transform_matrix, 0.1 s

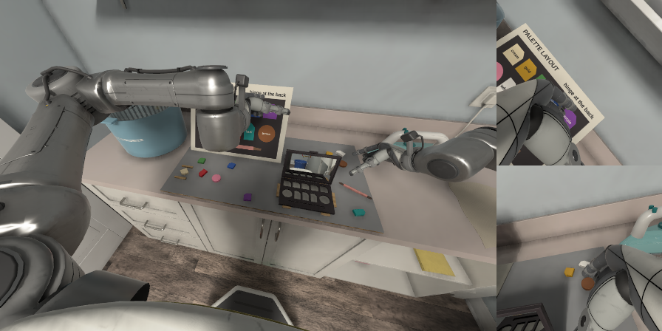R 602 -270 118, 14 65 -75, 92 -36 -14, 73, tips 9 -10 133, 16 112 134, 7 47 80, -11 44 72. L 598 35 305, 62 -76 -21, -75 -65 13, 73, tips 9 10 133, 16 -112 134, 6 -47 80, -11 -43 71. Base. Head 11 47. Camera 134 14 531, 67 13 -73, 19 -98 0
right matrix: 0.363 0.921 0.143 0.602 0.670 -0.365 0.646 -0.270 0.647 -0.139 -0.749 0.118; gripper: 0.073; thumb: 0.009 -0.010 0.133; index: 0.016 0.112 0.134; middle: 0.007 0.047 0.080; ring: -0.011 0.044 0.072
left matrix: 0.232 -0.751 0.618 0.598 -0.073 -0.647 -0.759 0.035 0.970 0.131 -0.205 0.305; gripper: 0.073; thumb: 0.009 0.010 0.133; index: 0.016 -0.112 0.134; middle: 0.006 -0.047 0.080; ring: -0.011 -0.043 0.071
base: 0.000 0.000 0.000
head: 0.195 0.817

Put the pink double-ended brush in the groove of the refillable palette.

right matrix: 0.360 0.920 0.157 0.612 0.733 -0.383 0.562 -0.294 0.577 -0.087 -0.812 0.118; index: 0.017 0.112 0.135; ring: -0.010 0.044 0.072
left matrix: 0.232 -0.752 0.617 0.598 -0.073 -0.646 -0.760 0.035 0.970 0.131 -0.204 0.305; index: 0.017 -0.113 0.135; middle: 0.007 -0.047 0.080
